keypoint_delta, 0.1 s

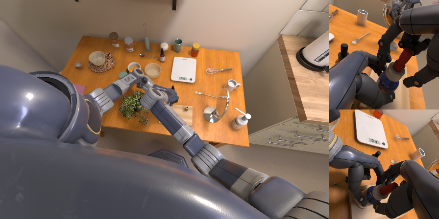R 15 659 340, 0 100 0, 67 0 74, 42, tips 15 18 124, 23 75 125, 6 75 125, -10 40 66, -21 40 60. L 15 709 345, 30 56 -77, -93 0 -36, 37, tips 15 -18 124, 24 -70 125, 7 -71 125, -10 -43 56, -22 -42 50. Base. Head 22 66. Camera 783, 0 91 41, 100 0 0

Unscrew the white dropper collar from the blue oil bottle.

R500500500505500506494500494t500505500i500496500m500496500r500500500l499500499 L500500500514499505486500494t503467490i498515496m500514496r500501500l500500500 B500500500 E500500
